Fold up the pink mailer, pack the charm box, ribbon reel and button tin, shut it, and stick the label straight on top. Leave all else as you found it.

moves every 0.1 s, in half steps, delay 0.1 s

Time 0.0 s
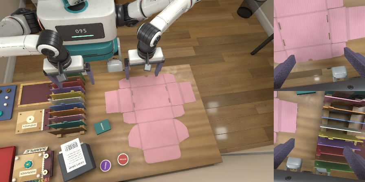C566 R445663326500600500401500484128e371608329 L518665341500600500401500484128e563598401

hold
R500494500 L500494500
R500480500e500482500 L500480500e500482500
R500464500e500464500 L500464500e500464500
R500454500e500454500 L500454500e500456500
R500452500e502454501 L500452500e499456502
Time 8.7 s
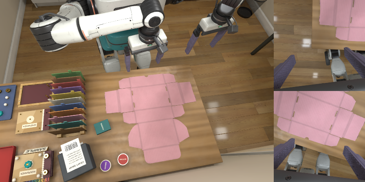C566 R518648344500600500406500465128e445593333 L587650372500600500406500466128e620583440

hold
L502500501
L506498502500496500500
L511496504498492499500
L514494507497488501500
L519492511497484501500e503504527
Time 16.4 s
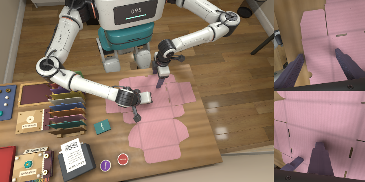C566 R529697320544586527412547496000e429635326 L542699354501600497517497401084e610625387

hold
hold
hold
L501522498
L503522492498500499500
L503520492504500501500
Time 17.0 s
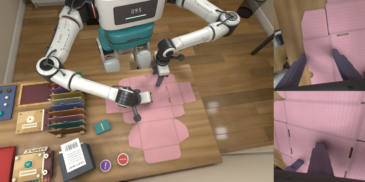C566 R529697320544586526412547496000e429635326 L542699355501600497516496401070e610625387

L502516494514500503500
L502512494524500504507
L502510494532500505500
L503508492536500507500
L503508492538500507500
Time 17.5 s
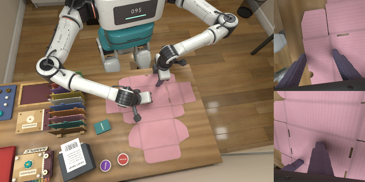C566 R529697320544586526412547496000e429635326 L542697354498599513516513402069e608626385

L503508492538500505500
L503510492538500505500
L503510492534500506500
L503512492530500506500
L503510499
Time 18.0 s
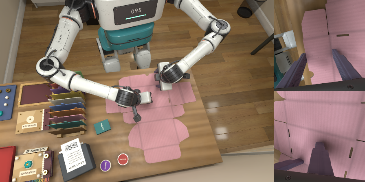C566 R529697320544586526412547496000e429635326 L542694353493590542515543411068e600629379

L500502511500500500500
L498500518486500497500
L498504518476500496500
L500508506465500496500
L501510504465500496500
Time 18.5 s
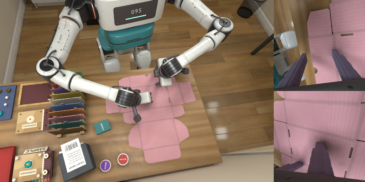C566 R529697320544586527412547496000e429635326 L542694356495595532516532407066e602628381

L499512502466500494500
L501514498464500493500e524480521
L503514499466500494500
L503512499472500496500
L501510492482500498500
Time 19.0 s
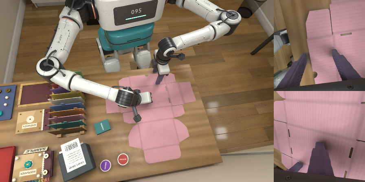C566 R529697320544586527412547496000e429635326 L542697357501600498516498401066e610623387

L503506480
L504496476499500502500
L503480480500500506500
L505464474499500515500
L505456462499502521500
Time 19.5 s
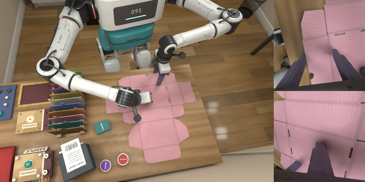C566 R529697320544586527412547496000e429635326 L542695354498600493516493402068e611623388

L506458447499502527500
L507468434500500530500
L506480425501498528500
L502492424500498523500
L500504428498500516500
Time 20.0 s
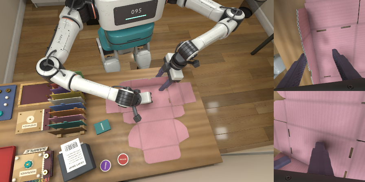C566 R530697320544586527412547496000e429635326 L543686340475597495516500401067e616625393

L503520433
L505532444
L504540459
L504542472
L504546478
